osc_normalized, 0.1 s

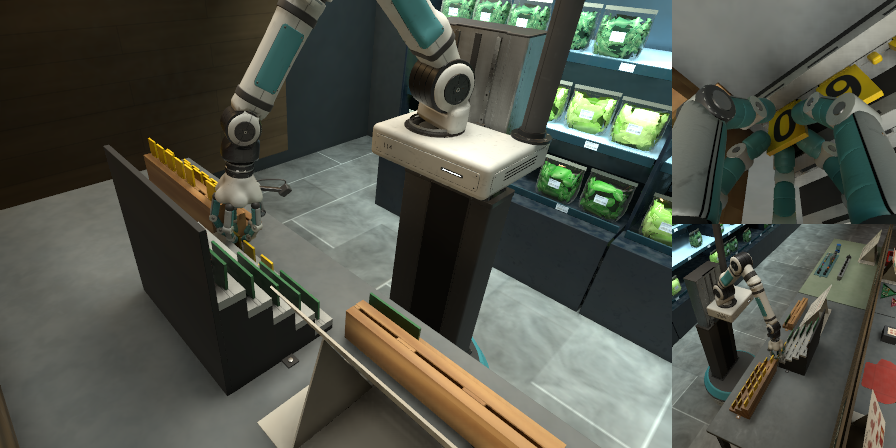R 530 -161 69, 12 -3 -99, 99 -2 12, 27, tips 0 -25 145, 21 -6 146, 10 15 145, -11 17 146, -21 -3 147. Base. Camera 925 573 627, -58 -61 -55, -74 68 3

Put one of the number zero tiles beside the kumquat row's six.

[-0.002, 0.000, 0.007, 0.000, 0.000, 0.000, 0.55, 0.000, 0.013, 0.006, -0.015, 0.008, 0.002, 0.006, 0.009, 0.000, 0.000, 0.000, 0.000, -0.003, -0.008, -0.008, 0.000, 0.000, 0.000]
